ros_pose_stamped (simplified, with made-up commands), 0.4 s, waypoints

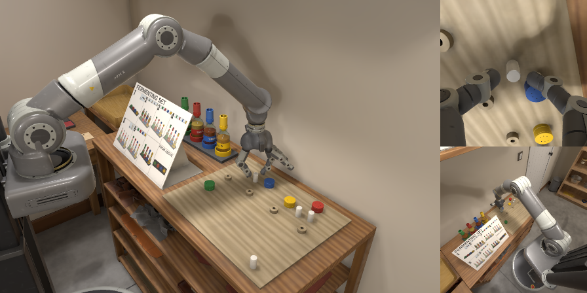R 726 28 57, 5 -1 -100, 97 -22 5, 33, tips 0 -29 176, 30 124 157, 0 27 178, -30 124 157. Base. Camera 140 -897 796, 37 78 -50, 91 -42 1
pose: {position: {x: 0.7256, y: 0.0282, z: 0.0571}, orientation: {x: 0.780, y: 0.625, z: 0.014, w: 0.020}}
gripper: {position: 0.0333}
thumb: {thumb_x: 0.0000, thumb_y: -0.0293, thumb_z: 0.1755}
index: {index_x: 0.0303, index_y: 0.1245, index_z: 0.1568}
middle: {middle_x: 0.0000, middle_y: 0.0273, middle_z: 0.1783}
ring: {ring_x: -0.0303, ring_y: 0.1244, ring_z: 0.1571}
base: {forward: 0.0000, left: 0.0000, turn_left: 0.000}

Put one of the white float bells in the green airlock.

pose: {position: {x: 0.7257, y: 0.0283, z: 0.0520}, orientation: {x: 0.780, y: 0.625, z: 0.015, w: 0.021}}
gripper: {position: 0.0156}
thumb: {thumb_x: 0.0000, thumb_y: -0.0189, thumb_z: 0.1754}
index: {index_x: 0.0303, index_y: 0.1247, index_z: 0.1576}
middle: {middle_x: 0.0000, middle_y: 0.0162, middle_z: 0.1776}
ring: {ring_x: -0.0303, ring_y: 0.1253, ring_z: 0.1571}
base: {forward: 0.0002, left: 0.0000, turn_left: -0.001}
